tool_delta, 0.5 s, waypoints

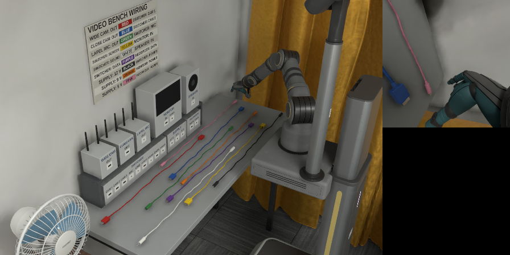R 255 1107 2161, 22 85 47, -84 -8 53, 60, tips 12 -10 103, 13 89 104, 6 37 62. Base. Camera 1174, 0 52 85, 100 0 0

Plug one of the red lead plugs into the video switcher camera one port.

R536486449501518500476t501513495i500487496m499500500
